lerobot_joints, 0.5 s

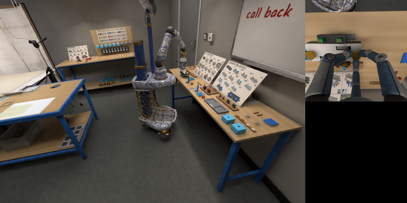R joints -52 25 1 114 0 41 -27, 307 337 810, 0 1 -100, 16 99 1, 19, tips 0 -17 146, 15 8 146, -15 9 146. Torso joints 430. Base. Camera 321 -1417 1392, -23 82 -53, 97 21 -9
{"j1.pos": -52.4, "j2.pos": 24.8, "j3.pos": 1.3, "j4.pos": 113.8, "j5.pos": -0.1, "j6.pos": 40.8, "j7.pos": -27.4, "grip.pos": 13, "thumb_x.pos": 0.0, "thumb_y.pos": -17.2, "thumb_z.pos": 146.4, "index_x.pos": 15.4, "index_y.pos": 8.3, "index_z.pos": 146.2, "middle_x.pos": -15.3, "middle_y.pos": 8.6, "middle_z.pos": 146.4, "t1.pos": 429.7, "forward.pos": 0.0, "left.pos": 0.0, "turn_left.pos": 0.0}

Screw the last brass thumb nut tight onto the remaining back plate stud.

{"j1.pos": -64.2, "j2.pos": 25.3, "j3.pos": -12.8, "j4.pos": 113.7, "j5.pos": 8.9, "j6.pos": 41.3, "j7.pos": 26.6, "grip.pos": 3, "thumb_x.pos": 0.0, "thumb_y.pos": -9.8, "thumb_z.pos": 143.0, "index_x.pos": 4.6, "index_y.pos": 3.3, "index_z.pos": 141.1, "middle_x.pos": -5.2, "middle_y.pos": 2.1, "middle_z.pos": 141.3, "t1.pos": 429.7, "forward.pos": 0.1, "left.pos": 0.0, "turn_left.pos": 0.0}
